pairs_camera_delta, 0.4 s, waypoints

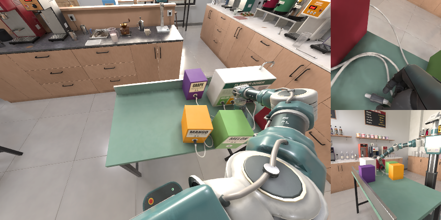R 517 48 789, 20 34 92, 15 92 -37, 14, tips 15 27 125, 15 67 126, 7 43 74, -10 41 66, -21 39 60. Base. Camera 691, 0 -61 -80

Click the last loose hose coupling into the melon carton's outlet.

position x=+2 y=+3 z=+8 rotation rx=+0.1 ry=+0.1 rz=-0.1 grip=+1 thumb thumb_x=+0 thumb_y=+0 thumb_z=+0 index index_x=+0 index_y=+0 index_z=+0 middle middle_x=+0 middle_y=+0 middle_z=+0 ring ring_x=+0 ring_y=+0 ring_z=+0 little little_x=+0 little_y=+0 little_z=+0 | base forward=+0 left=+0 turn_left=+0.0
